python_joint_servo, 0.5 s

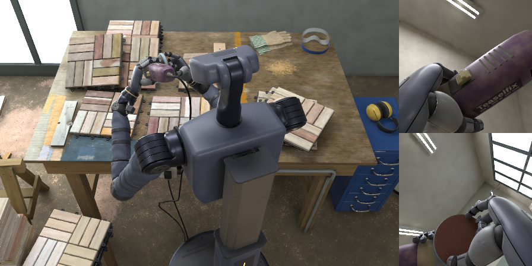R joints 31 -1 -16 67 143 -59 -26, 577 27 368, -35 80 49, 88 10 47, 51, tips 16 3 125, 16 92 125, 6 45 63, -10 43 56, -22 42 51. L joints 18 20 -11 106 141 -43 -54, 499 76 426, 5 -99 9, -42 -10 -90, 44, tips 18 -8 126, 19 -70 124, 4 -64 124, -12 -67 122, -27 -76 109. Torso joints 765. Base. Camera -650 366 1380, 62 -24 -75, -36 -93 1
right.servo_j([0.548, -0.022, -0.287, 1.167, 2.492, -1.037, -0.449])
right.gripper.move(0.051)
right.move_thumb(0.016, 0.003, 0.125)
right.move_index(0.016, 0.092, 0.125)
right.move_middle(0.006, 0.045, 0.063)
right.move_ring(-0.010, 0.043, 0.056)
right.move_little(-0.022, 0.042, 0.051)
left.servo_j([0.319, 0.347, -0.184, 1.847, 2.462, -0.752, -0.948])
left.gripper.move(0.044)
left.move_thumb(0.018, -0.008, 0.126)
left.move_index(0.019, -0.070, 0.124)
left.move_middle(0.004, -0.064, 0.124)
left.move_ring(-0.012, -0.067, 0.122)
left.move_little(-0.027, -0.076, 0.109)
torso.move(0.765)
base.move(0.000, 0.000, 0.000)

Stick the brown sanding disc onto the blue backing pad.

right.servo_j([0.524, 0.123, -0.390, 1.410, 2.337, -0.775, -0.374])
right.gripper.move(0.035)
right.move_thumb(0.016, 0.011, 0.126)
right.move_index(0.016, 0.083, 0.126)
left.servo_j([0.321, 0.364, -0.190, 1.864, 2.457, -0.730, -0.927])
left.gripper.move(0.029)
left.move_thumb(0.021, -0.035, 0.125)
left.move_index(0.019, -0.060, 0.122)
left.move_middle(0.004, -0.057, 0.122)
left.move_ring(-0.011, -0.065, 0.121)
left.move_little(-0.027, -0.072, 0.109)
